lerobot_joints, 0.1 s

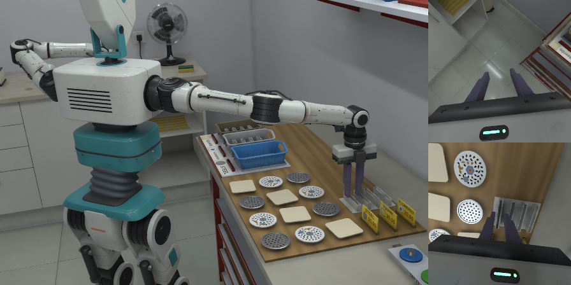R joints 101 97 -118 55 -81 75 -81, 233 -762 878, 0 0 -100, 62 -78 0, 25. L joints 125 64 -120 120 -97 69 56, 489 290 1040, 42 0 -91, 0 -100 0, 60. Torso joints 399. Base. Camera -1221 -1027 1665, 82 43 -38, 44 -90 -7
{"right_j1.pos": 100.7, "right_j2.pos": 97.0, "right_j3.pos": -117.9, "right_j4.pos": 55.4, "right_j5.pos": -81.1, "right_j6.pos": 75.0, "right_j7.pos": -80.8, "right_grip.pos": 20, "left_j1.pos": 124.8, "left_j2.pos": 64.2, "left_j3.pos": -120.5, "left_j4.pos": 120.4, "left_j5.pos": -97.3, "left_j6.pos": 69.2, "left_j7.pos": 56.4, "left_grip.pos": 47, "t1.pos": 399.1, "forward.pos": 0.0, "left.pos": 0.0, "turn_left.pos": 0.0}

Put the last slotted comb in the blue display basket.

{"right_j1.pos": 99.7, "right_j2.pos": 96.5, "right_j3.pos": -119.6, "right_j4.pos": 55.1, "right_j5.pos": -79.3, "right_j6.pos": 73.0, "right_j7.pos": -81.0, "right_grip.pos": 20, "left_j1.pos": 124.8, "left_j2.pos": 64.2, "left_j3.pos": -120.5, "left_j4.pos": 120.3, "left_j5.pos": -97.3, "left_j6.pos": 69.2, "left_j7.pos": 56.4, "left_grip.pos": 47, "t1.pos": 399.1, "forward.pos": 0.0, "left.pos": 0.0, "turn_left.pos": 0.0}
